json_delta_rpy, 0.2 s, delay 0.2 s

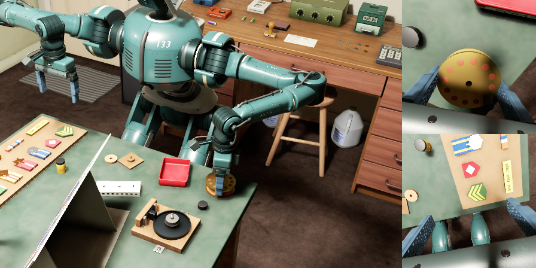R 390 -147 961, 0 0 -100, 0 -100 0, 110. L 358 381 809, 0 0 -100, -95 -31 0, 82. Base. Camera 1350 741 1707, -75 -33 -57, -43 90 5

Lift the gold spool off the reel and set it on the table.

{"left": {"position": {"x": 0.0, "y": -0.2, "z": 2.6}, "grip": 0.67}}
